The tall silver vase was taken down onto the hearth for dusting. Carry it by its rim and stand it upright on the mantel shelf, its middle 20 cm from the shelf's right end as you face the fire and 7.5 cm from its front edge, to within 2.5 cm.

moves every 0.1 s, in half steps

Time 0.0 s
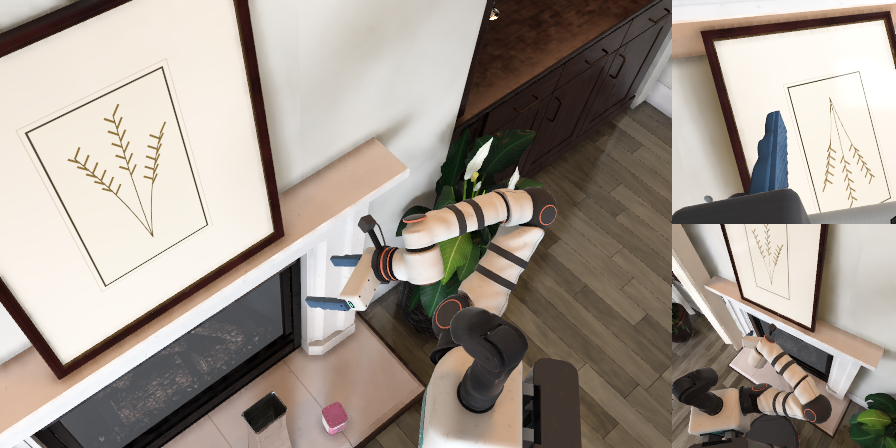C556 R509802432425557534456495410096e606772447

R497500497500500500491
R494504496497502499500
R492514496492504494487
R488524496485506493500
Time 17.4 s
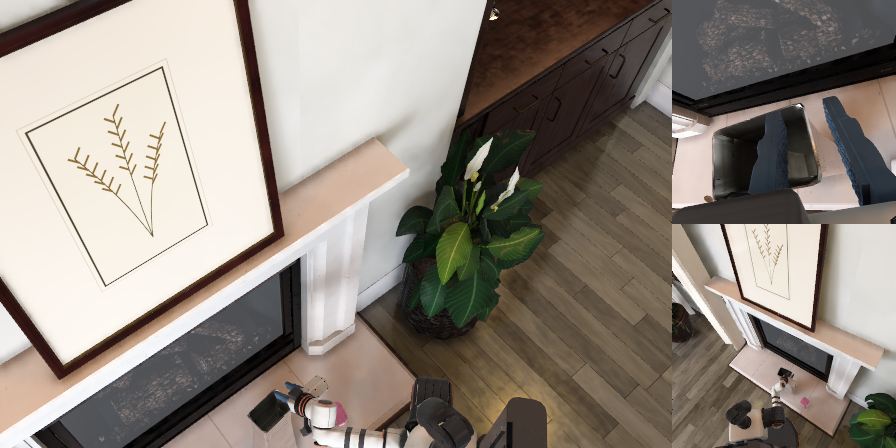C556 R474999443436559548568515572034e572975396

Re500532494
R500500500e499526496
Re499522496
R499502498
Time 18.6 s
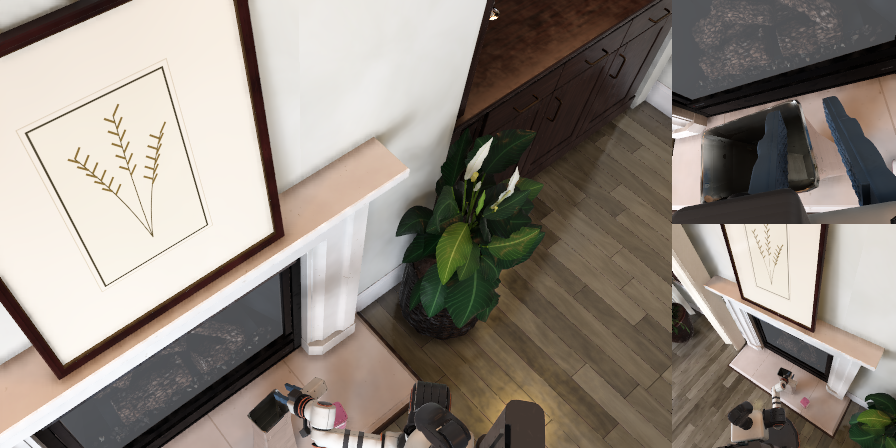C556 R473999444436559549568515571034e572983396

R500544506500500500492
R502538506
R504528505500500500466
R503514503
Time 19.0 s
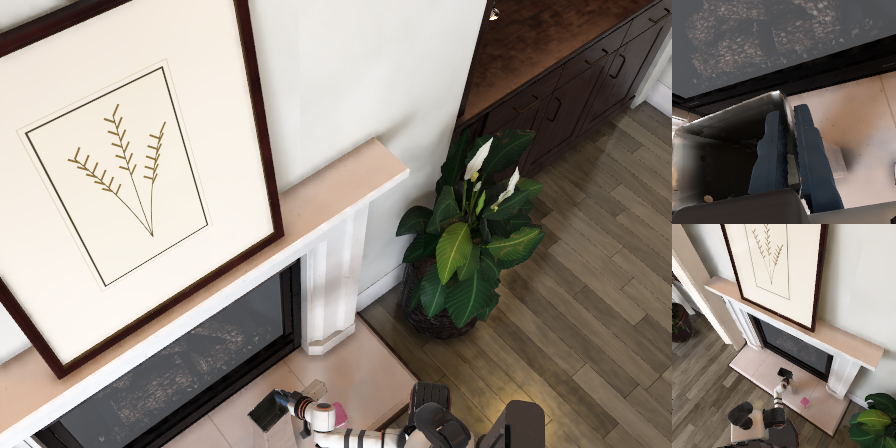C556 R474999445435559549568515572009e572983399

R503508503
R503506501499500498500
hold
hold
hold
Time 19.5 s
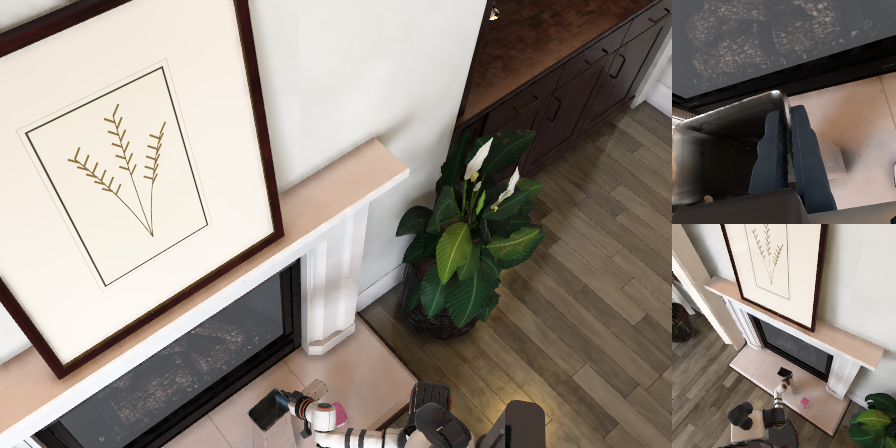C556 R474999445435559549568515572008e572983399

R500496500e498490501
R500480500e499472503
R500462500e498460501
R499448498e500460500
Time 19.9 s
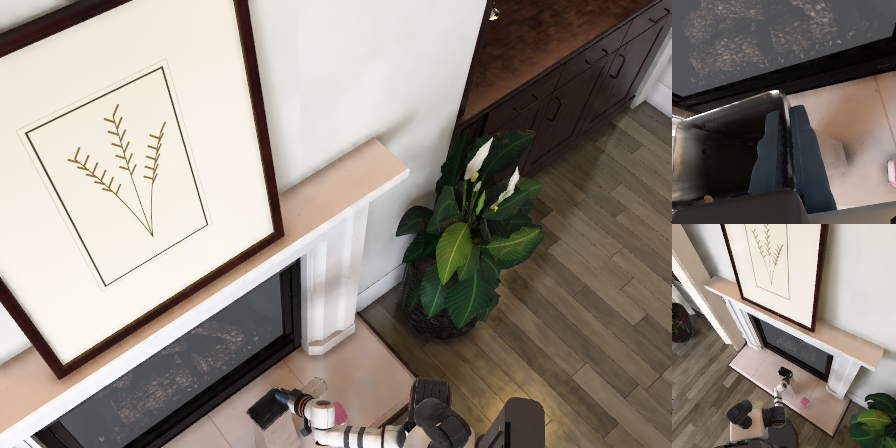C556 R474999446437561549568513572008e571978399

R501456497e504470499
R501470496
hold
hold
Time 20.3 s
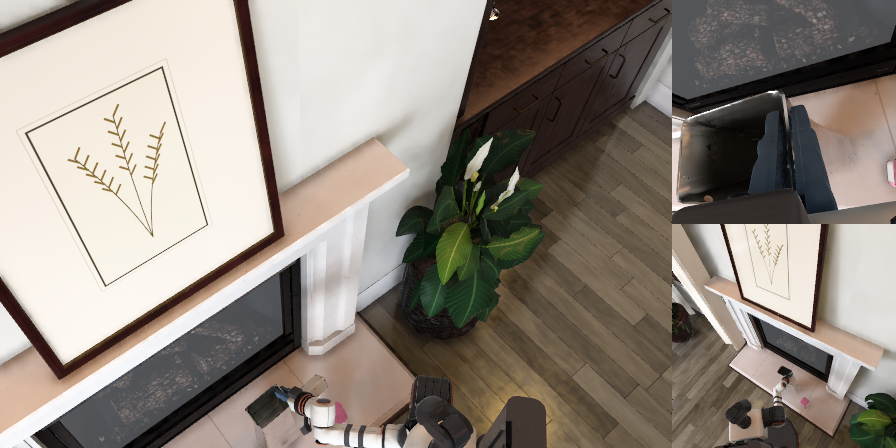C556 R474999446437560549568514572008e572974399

hold
hold
R502488499503500508500
R504488499
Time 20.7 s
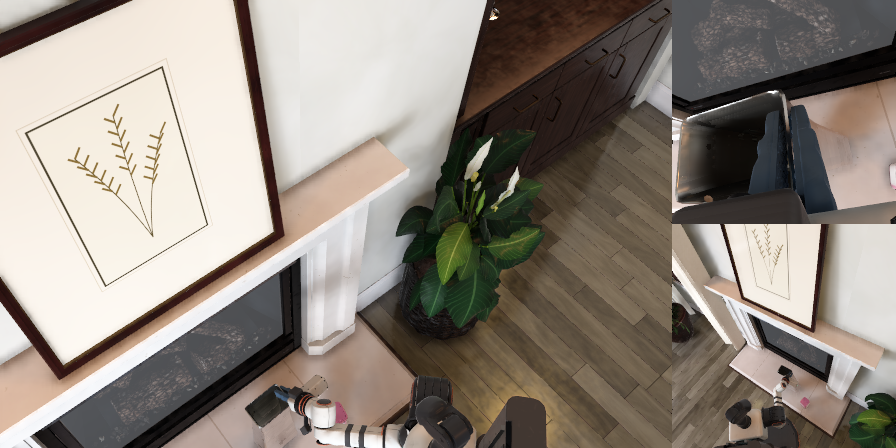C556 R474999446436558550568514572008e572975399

R503484497496500501500e502488499
R502476495e499480498
R501466497500500506500e502474499
R500458500e507470502
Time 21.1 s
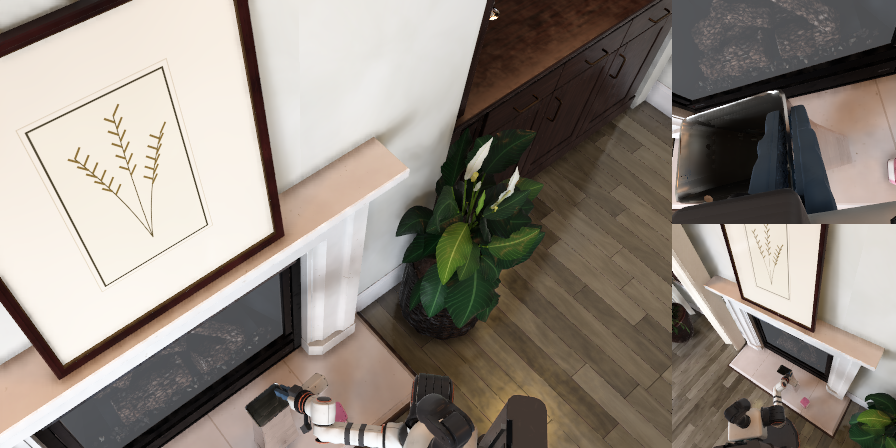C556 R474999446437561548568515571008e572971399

R502456499e504464501
R505454496e501460497
R503448497e501458497
R499436498e503458497
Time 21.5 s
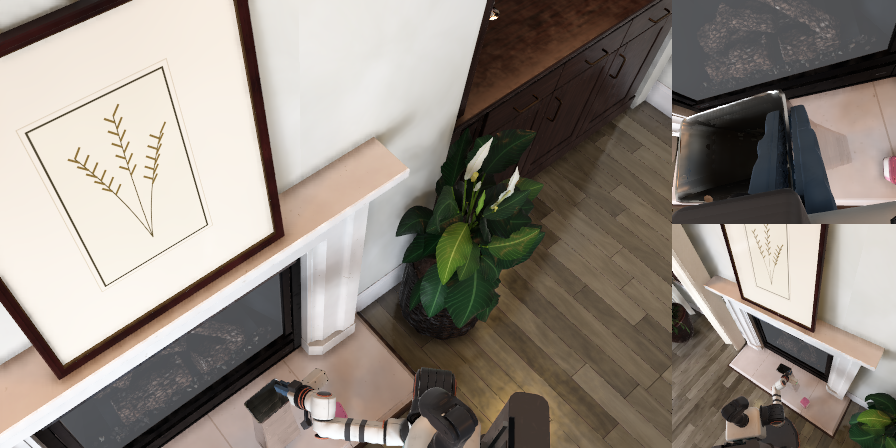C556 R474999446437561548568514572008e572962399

R500436500503502509500e506458498
R503448497e504458499
R505454496e502458499
R505454496e502458499
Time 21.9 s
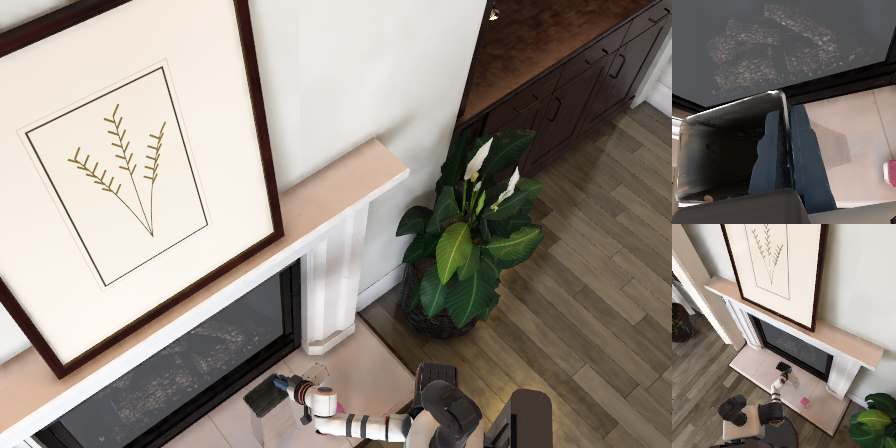C556 R474993446437561548568514571008e572953399

R501448497e502458499
R499446498e504458501
R501448497e504458501
R505450496e502458499
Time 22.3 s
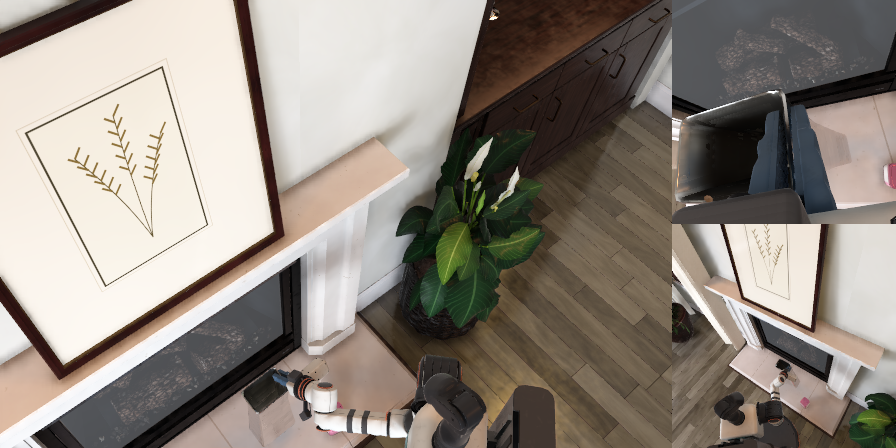C556 R474985446436558550568515571008e572944399

R505452496e502458499
R501446497501500508500e503458501
R500446500e505458502
R503448497e503458501
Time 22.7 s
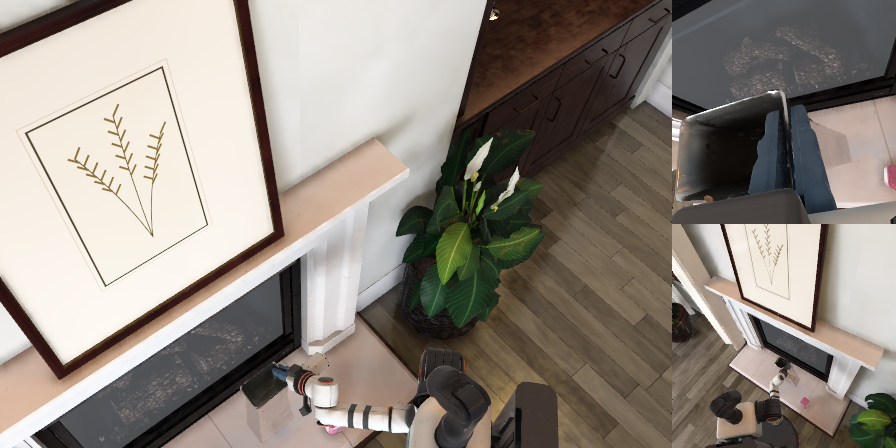C556 R474974446435558549568515572008e572934399

R505454496e499458498
R503450497e499458498
R501446497e502458499
R501442497e504458499
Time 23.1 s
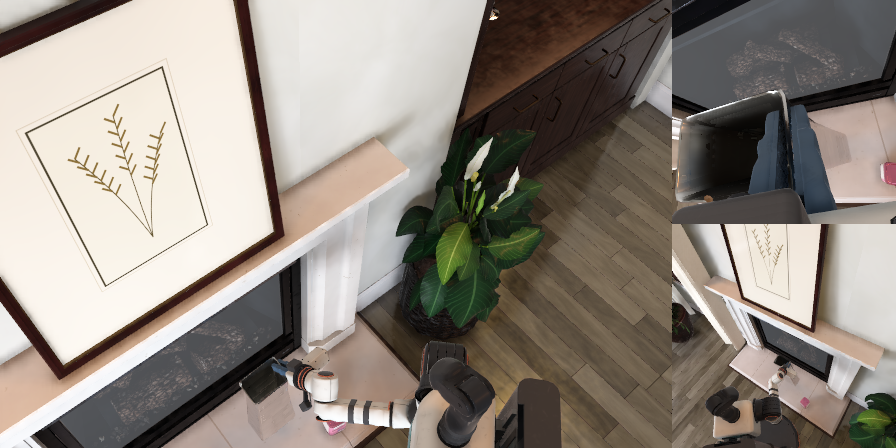C556 R474965446435558549568515571008e572925399

R503450497e502458499
R505456496e500458500
R503450497e500458500
R501444497e502458499
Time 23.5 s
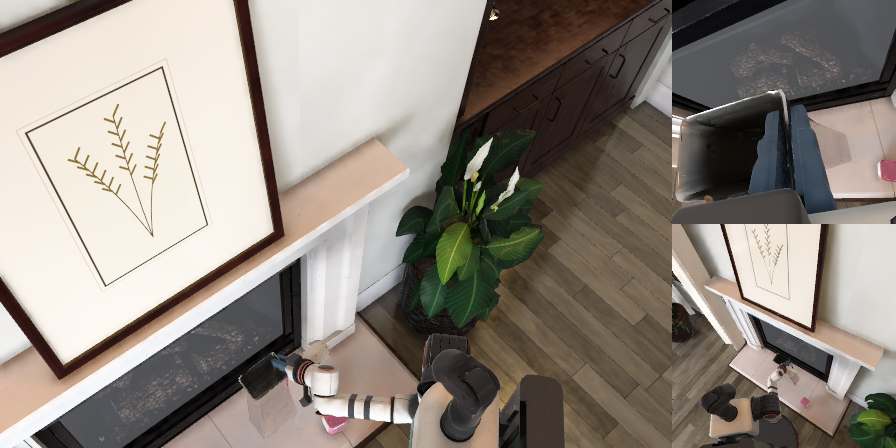C556 R474956446436560549568515571008e572916398

R503446497e504458501
R505450496e502458499
R505454496e498458501
R501446497e500458500
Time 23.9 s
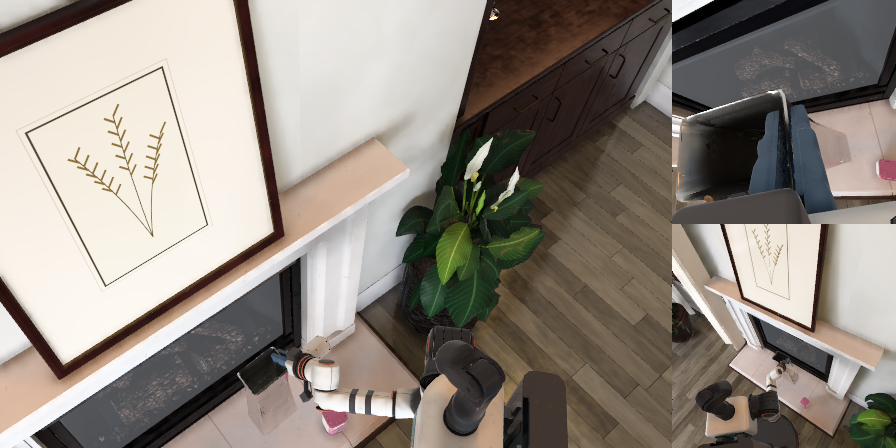C556 R474947446437561548568515571008e572906398

R501442497e502458499
R503446497e503458501
R505452496e500458500
R505454496e498458501
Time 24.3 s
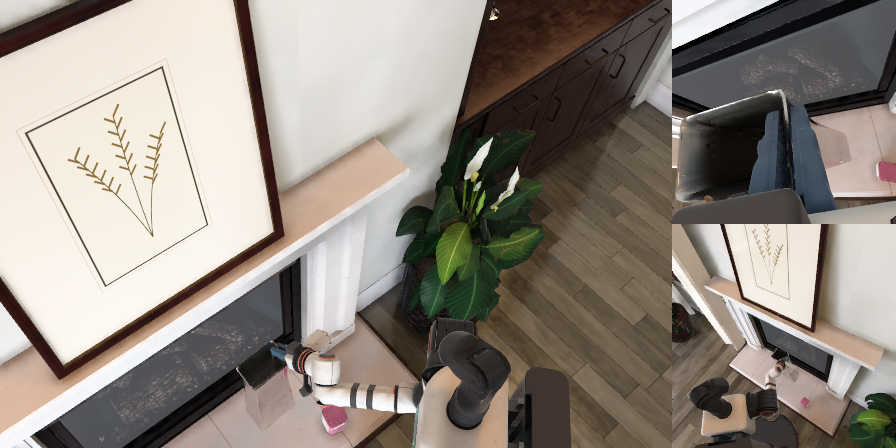C556 R474937446437561548568515571008e572897399

R503446497e502458499
R501446497e503458501
R503450497e503458501
R505454496e500458500
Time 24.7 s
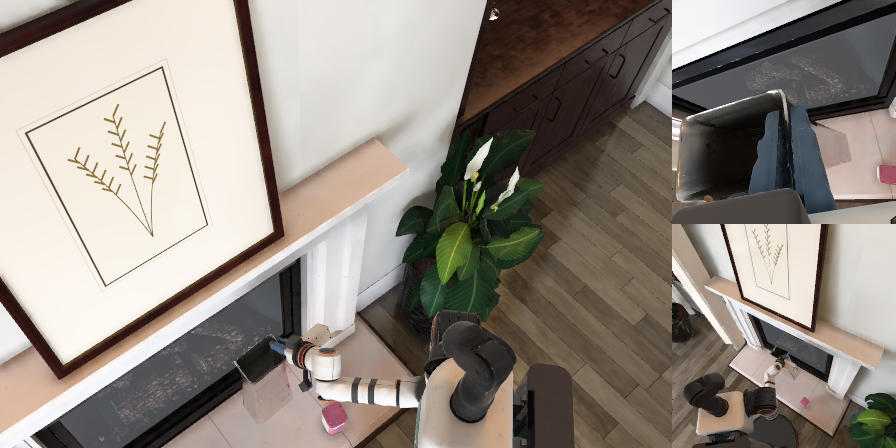C556 R474928446436559549568515572008e572888399

R505450496e499458498
R503448497502500506500e502458499
R503452497e503458501
R505464496e501462502
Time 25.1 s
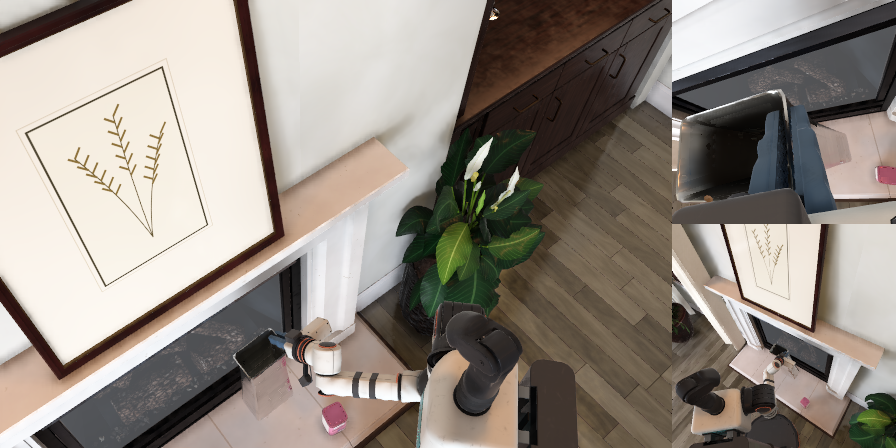C556 R474919446436558549568515572008e572878399

R505474496e498474501
R502478495e499486503
R501478497
hold
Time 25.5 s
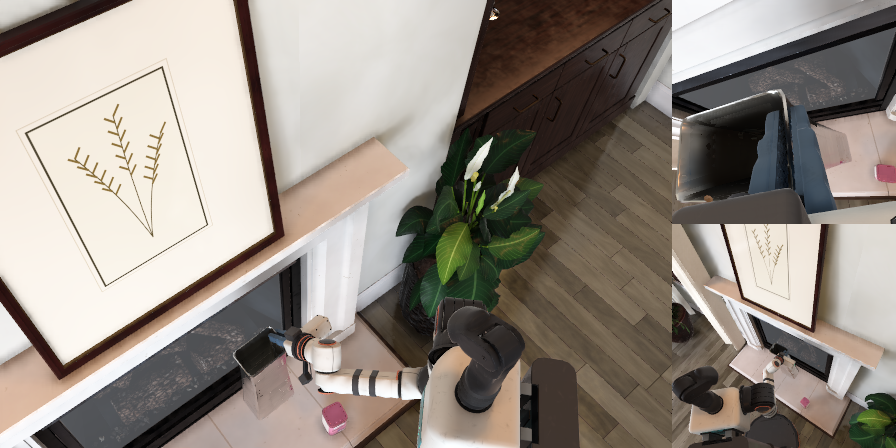C556 R474917446436559549568515572008e572874399

R505492496
hold
hold
hold
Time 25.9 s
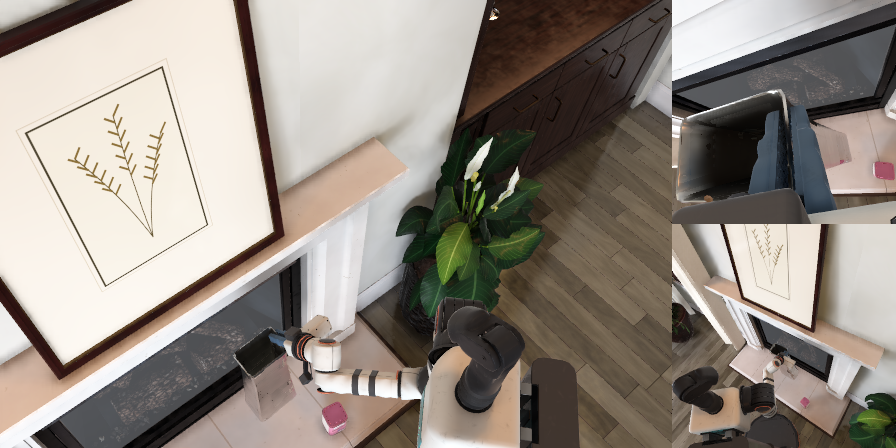C556 R474917446437560548568514572008e572874399

R502480495501498508500
R506476494497492503500
R506466492499490503500
R506456494503490508500
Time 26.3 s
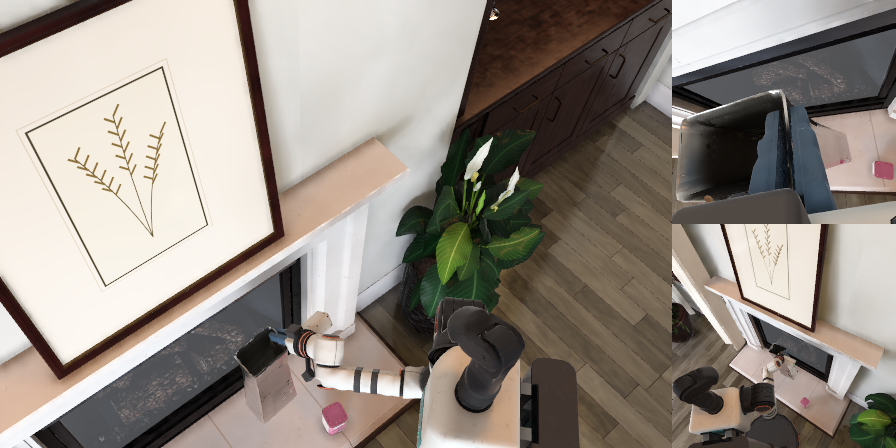C556 R474913445434561544564515576008e573875399

R506448494503488509500
R506442494501484510500
R507432491501480510500
R508422487503474509500
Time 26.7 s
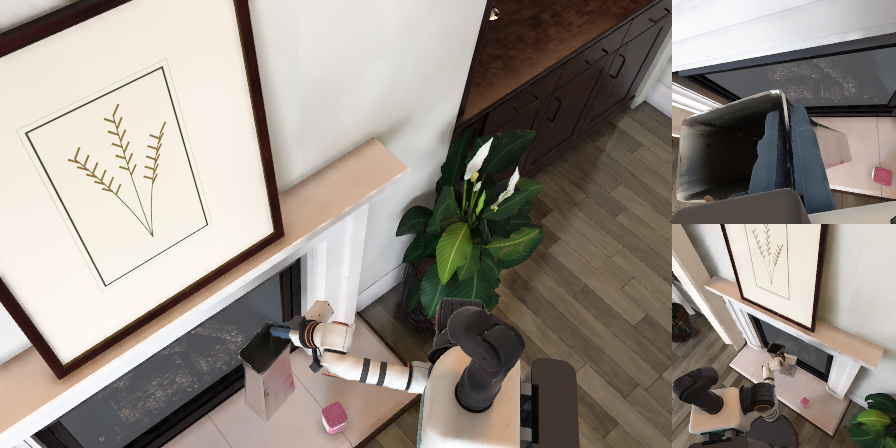C556 R475902444427560534552515584008e578874400

R507414483503470508500
R504408482500466506500
R502408480501464508500
R497406480499462509500
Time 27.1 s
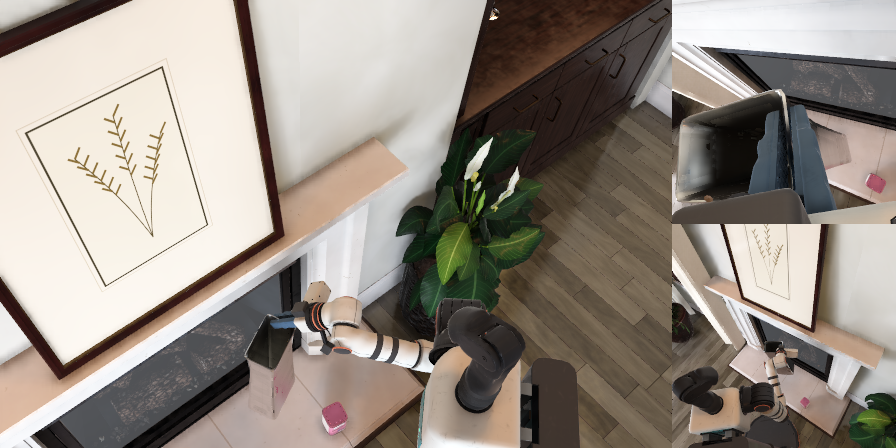C556 R476887441421560517531514594008e581874412

R494402477499462509500
R491398475500464506500
R487398475500468506500
R485398476498470505500
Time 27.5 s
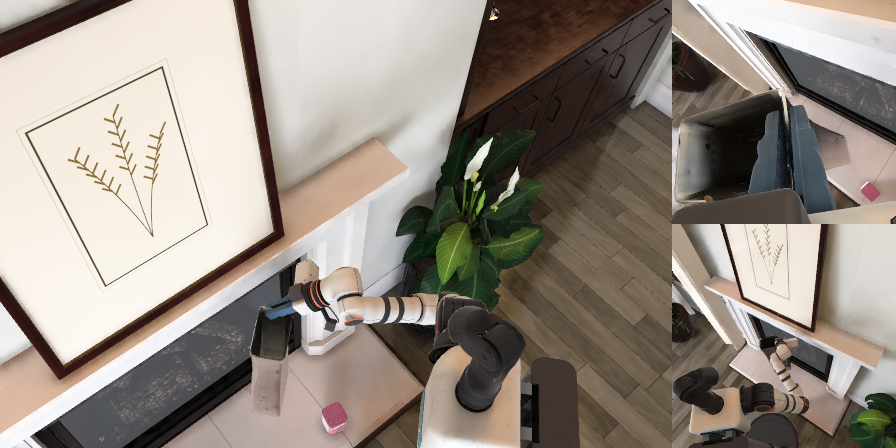C556 R473865436420559492501514599008e580864439

R484398480498474505500
R486402484498480505500
R490406489498486505500
R491410493499490503500e474424541
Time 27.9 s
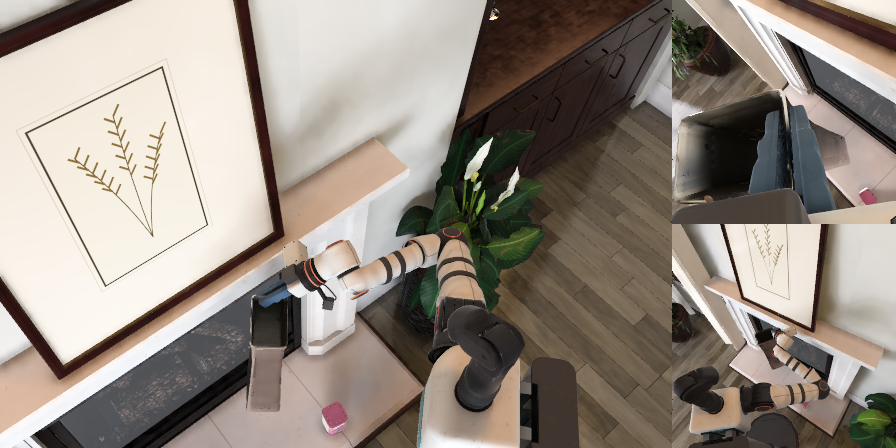C556 R471846434421559481486514598008e578833464

R495416493499494503500e475464513
R496420495496496506500
R499424498e504416522
R506426500e495460510
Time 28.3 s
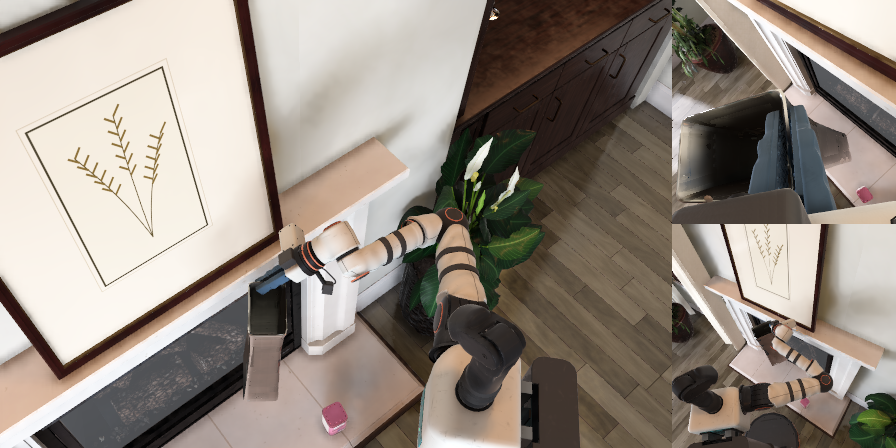C556 R471832434423560478483514598008e575819467

R510428503498504505500e491476503
R510422505e494472500
R510420505496506506500e494470502
R513422506496510506500e496470501
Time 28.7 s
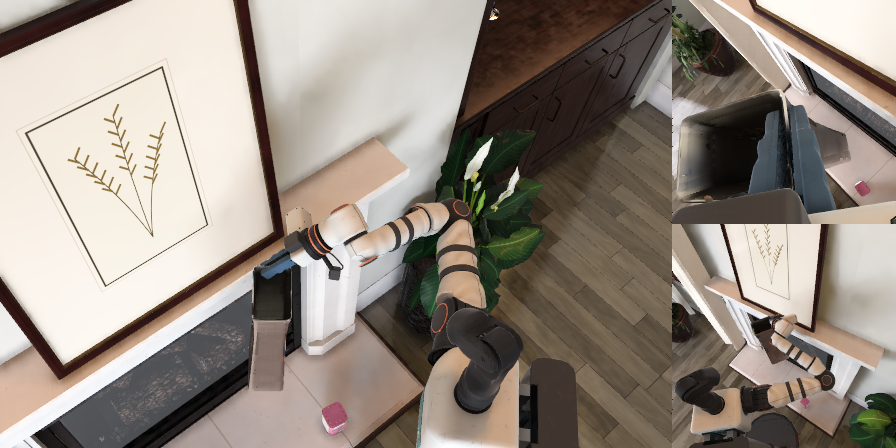C556 R474819436423560481486514598008e576812468

R518420509496512508500e500468500
R523420511498512507500e522438496
R527416518496514506500e532430493
R533414522496516506500e536432487
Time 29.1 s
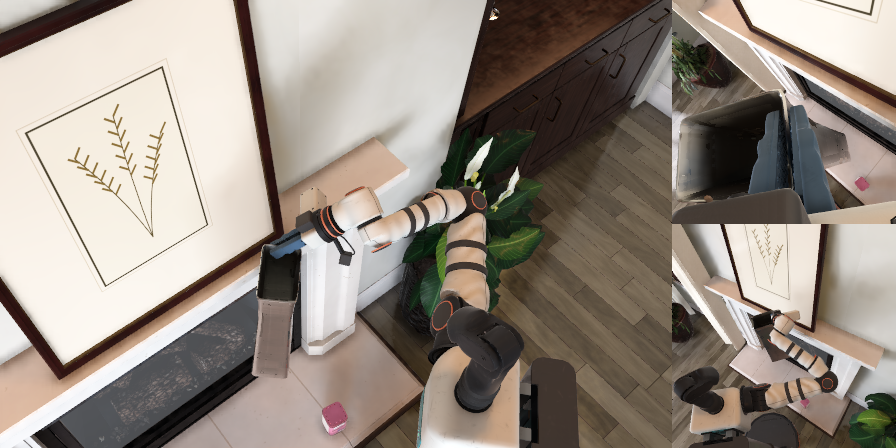C556 R480802440421560489497514599008e582800467

R541414526498518505500e539444484
R545414533498520507500e543448478
R551416537498522507500e546456475
R556416540498522507500e548462473
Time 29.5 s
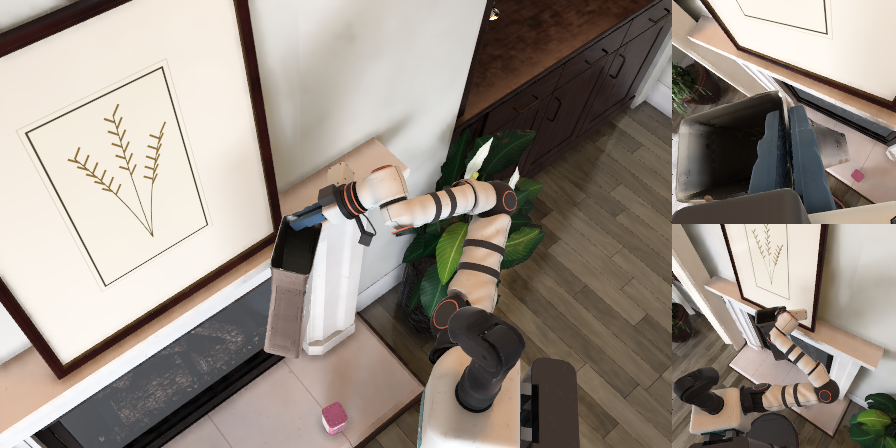C556 R489789447420560499509514599008e593787462

R560416545498524507500e545466471
R563418548498524507500e544470468
R567420553498526507500e540476469
R568424555498526507500e534480471
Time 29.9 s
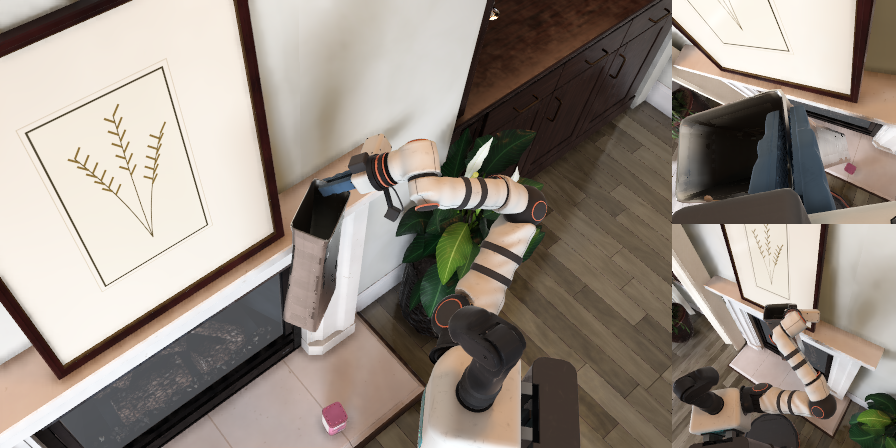C556 R505772460421560515529514595008e604778452

R569424558498526507500e527480469
R569426563498528507500e522480471
R566428566500530506500e513482476
R561432572500530506500
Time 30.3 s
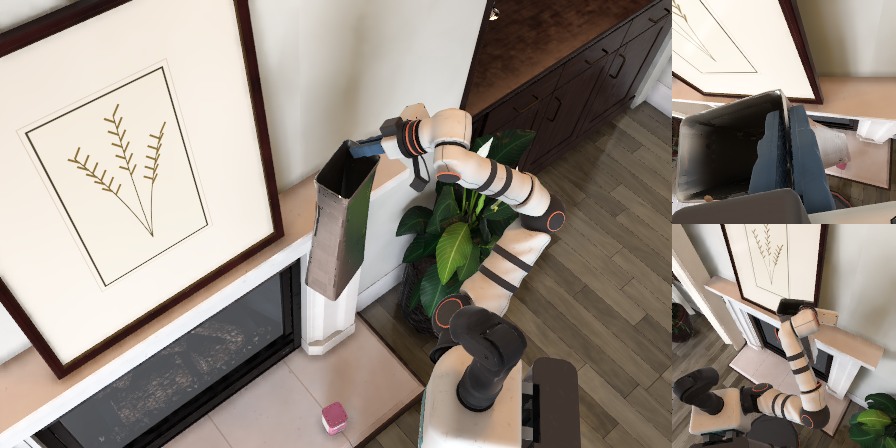C556 R518761472425560528545515588008e610772444

R554436581500532506500
R546442590501532508500
R531450595501534508500
R516462600501536508500
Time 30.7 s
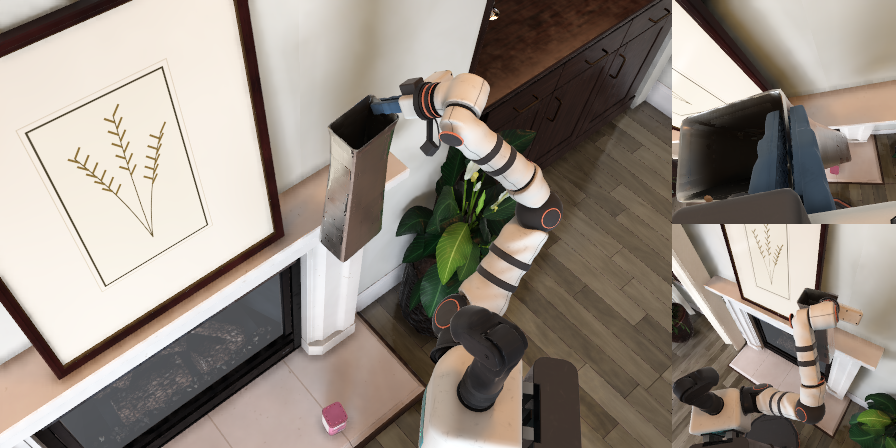C556 R529750491433560544563515576008e606766441

R500476596502534506500
R488486587499530504500
R484494576499526503500
R485498565499524503500
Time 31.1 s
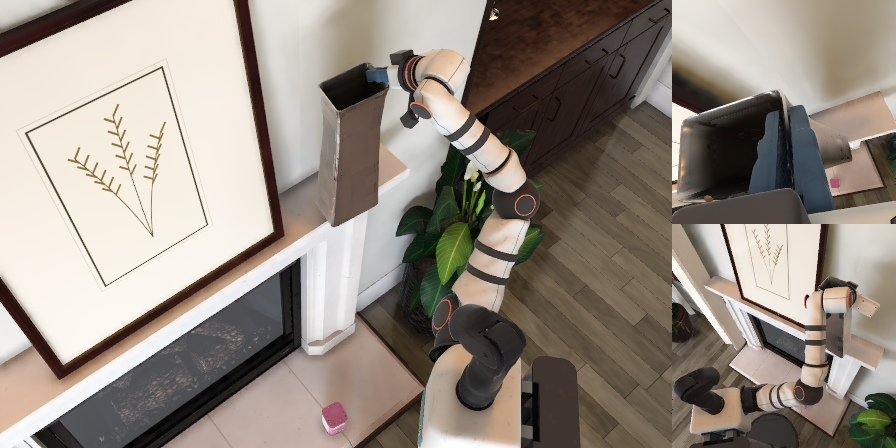C556 R526748514445559559580515558008e595761443

R487500553499522504500
R491502546499520504500
R492502537499518503500
R494500530501516502500
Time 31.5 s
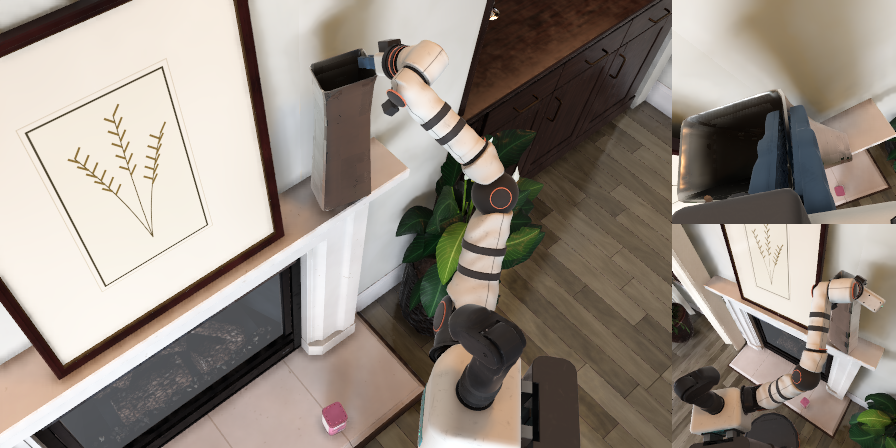C556 R523751525454560566587516547008e585759445

R497498520501512502500
R500496513501508504500
R503494501
R504492494501502504500
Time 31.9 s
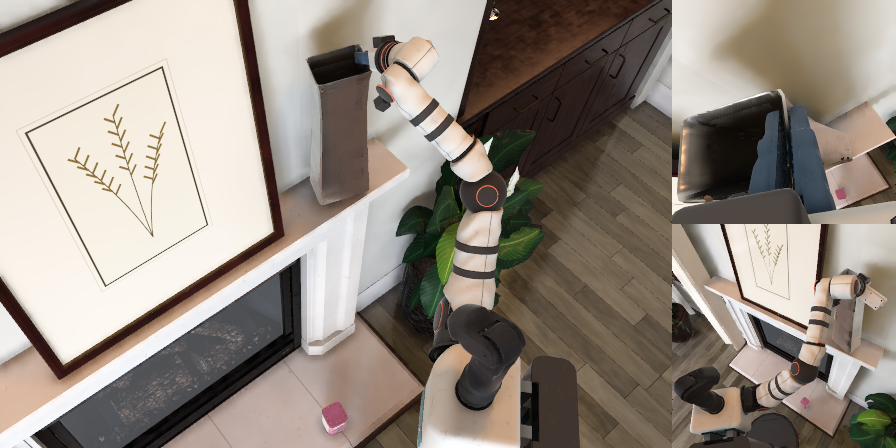C556 R521752529457560568589515543008e579759446

hold
hold
R506490492
hold
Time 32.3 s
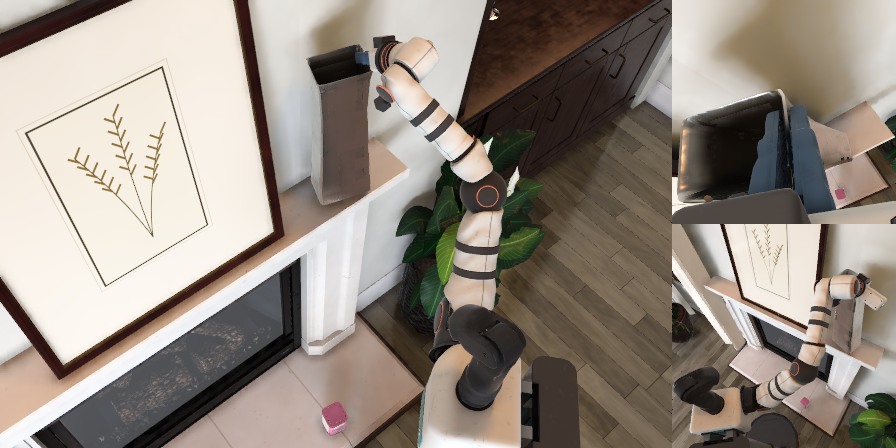C556 R522752528458560568589515542008e579759445

R506490494
R507490495502500506500
R509492497
R512492498501500508500
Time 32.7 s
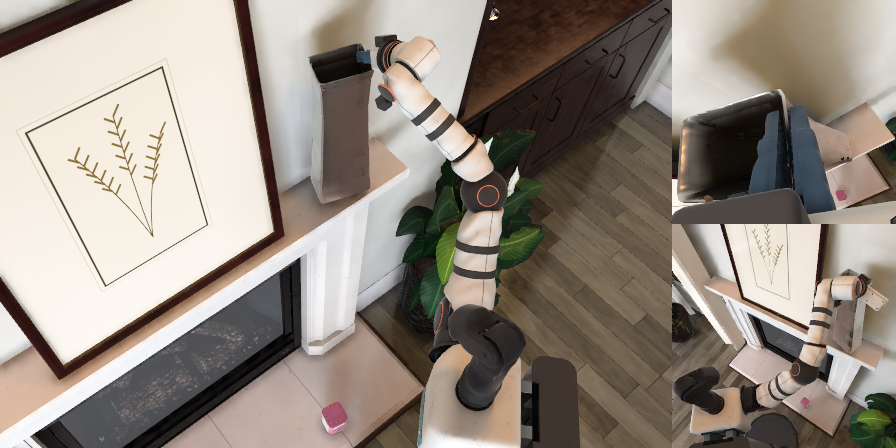C556 R523752530457559568589516542008e580759446

R513492500
R512492498
R512492498
R512492498500500506500
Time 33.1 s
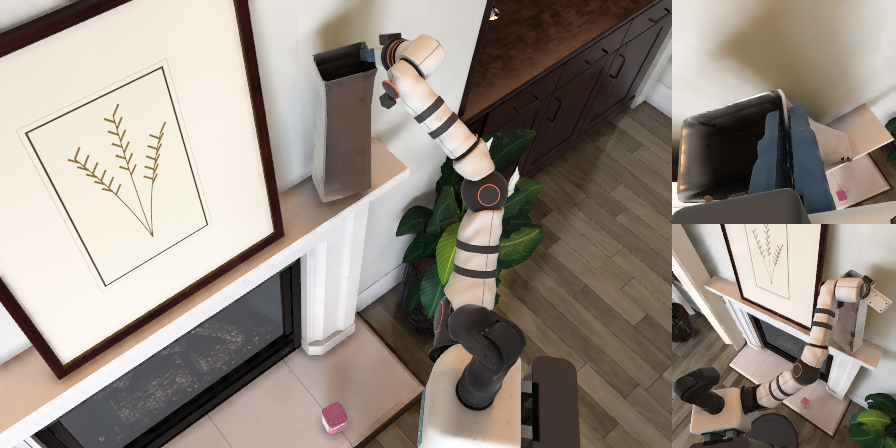C556 R525752531457559568589517542008e580760447

R512492498501500508500
R510494499
R510494499501502508500
R511494496
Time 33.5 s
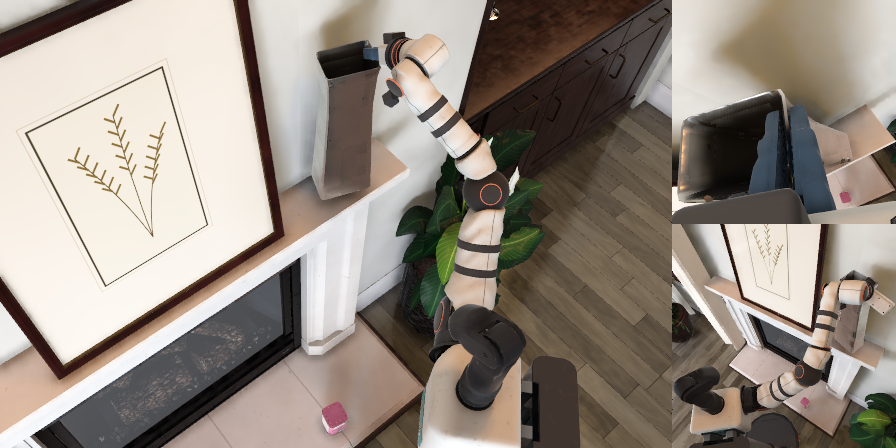C556 R526753533456558568589519542008e581761448

R511496494
R509496495499498504500
R507496495500500506500
R506498494
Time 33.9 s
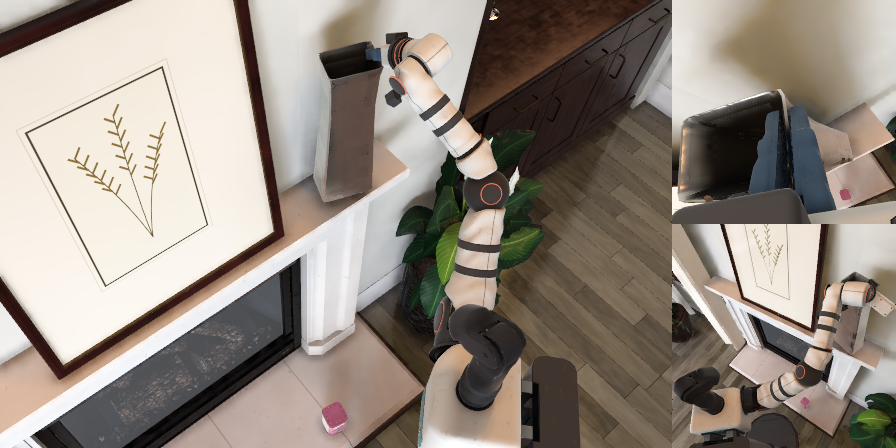C556 R527754534456559567589520541008e581762448

R504498492503500508500
R503500490500498506500
R504502488
R504502488
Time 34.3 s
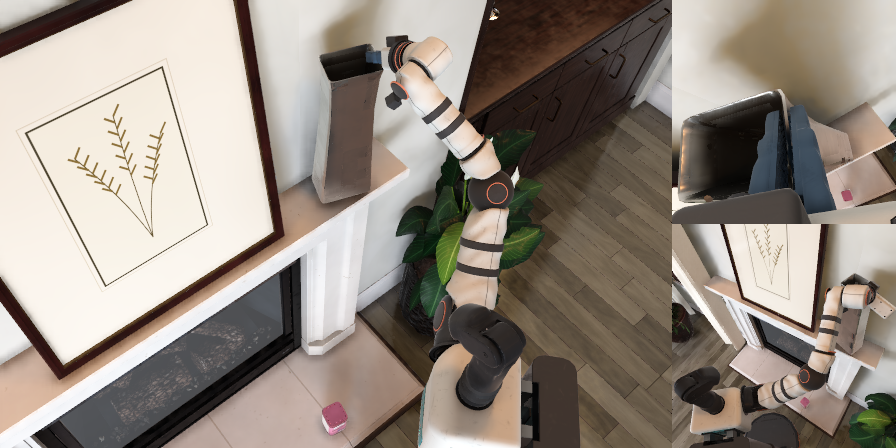C556 R528756534455559567588521542008e584764450

R503498490
R502496493
R501500491
R503502490
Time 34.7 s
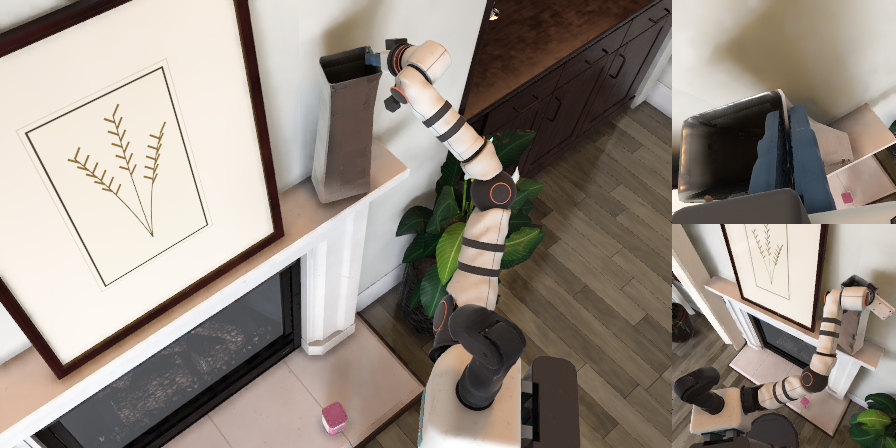C556 R527758534455558567588520542008e586766451

R505500490
R504500488
R502500489
R501502491
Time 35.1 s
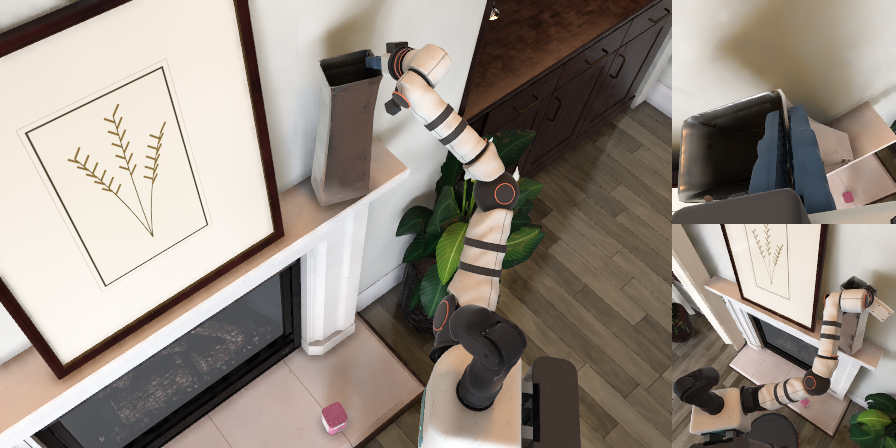C556 R528759534454558567588521542008e588768453

R500504494
R501506496
R500494494499500504500
R499494496499500503500
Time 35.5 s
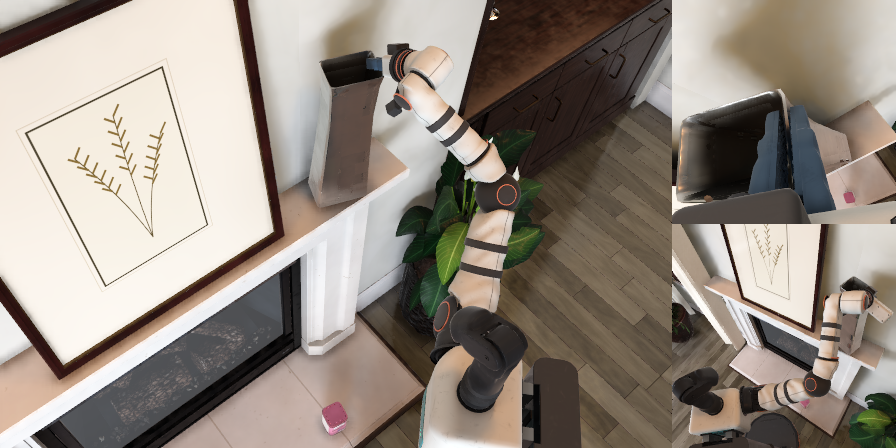C556 R528760533454558567588522542008e589769454

hold
hold
hold
hold
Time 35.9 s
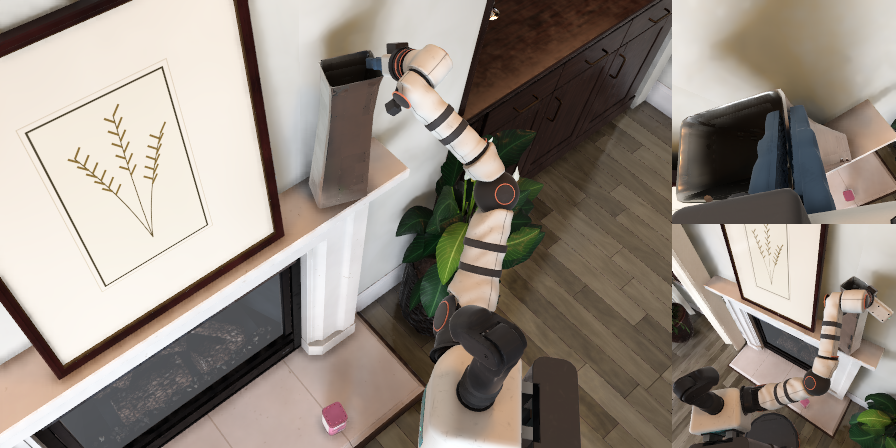C556 R528760533454559567588522542008e588768453

R498496501
R496496506
R494498513
R491498522503500503500
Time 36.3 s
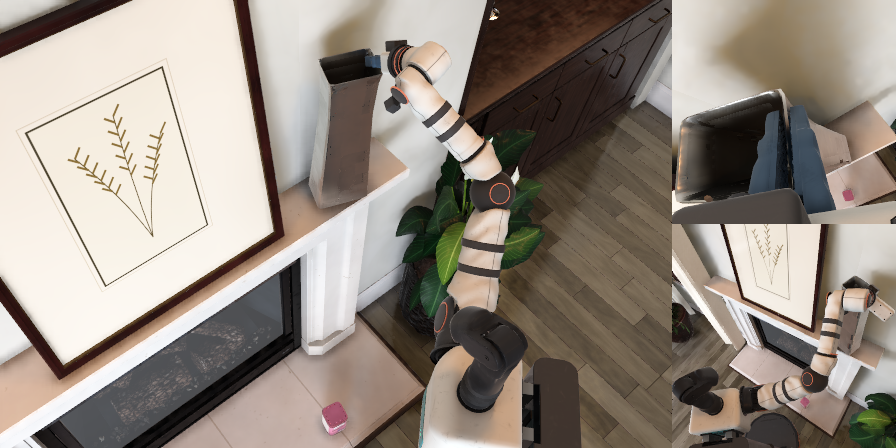C556 R527760536454559566588521542008e586767453

R488498527
R488498526
R491498522
R493496522
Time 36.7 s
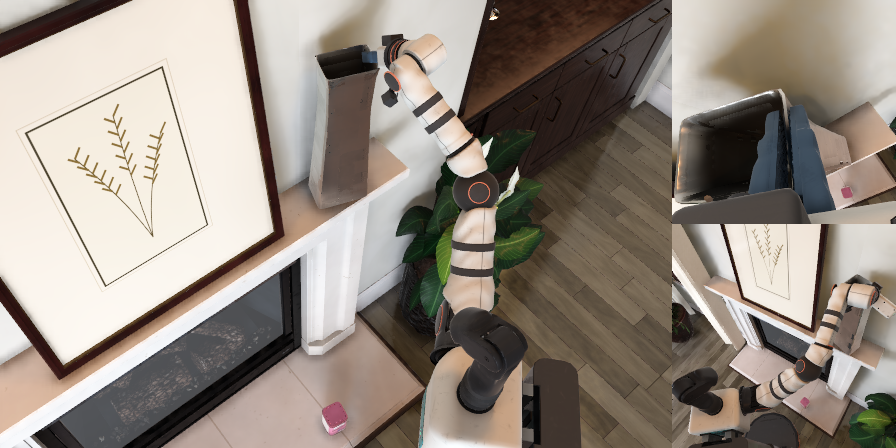C556 R526760539454561565588521542008e577764451

R494496519
hold
hold
hold
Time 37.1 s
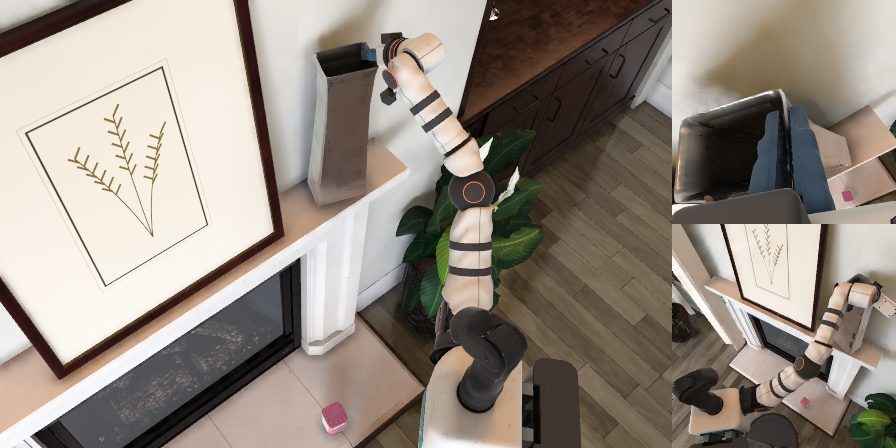C556 R526760540455560566588521542007e575764451

R496498508
R493496511
R494496513
R492502513506500500527
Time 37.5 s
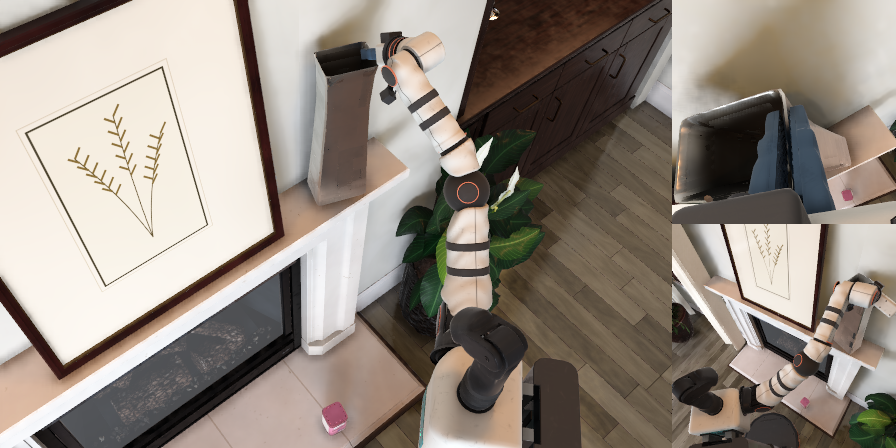C556 R525760541455561565588521542007e572764451

hold
R493502509
hold
R496502501
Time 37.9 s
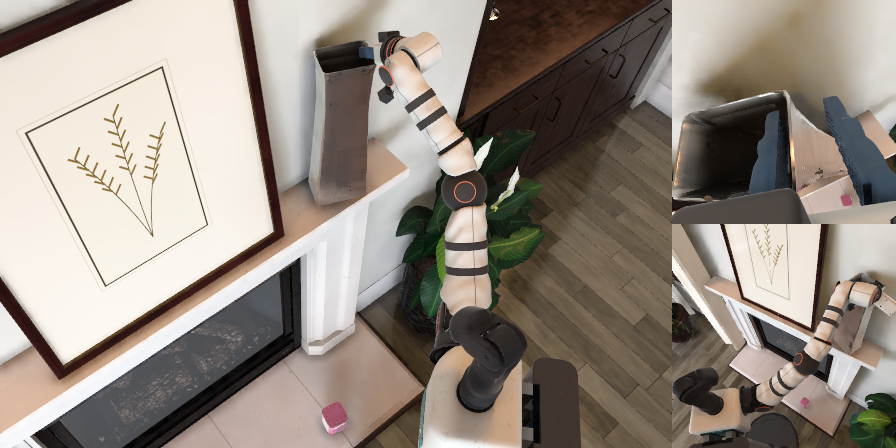C556 R524761543455559567588520542035e571764451

R497498497
R497494492
R500484483
R506474475
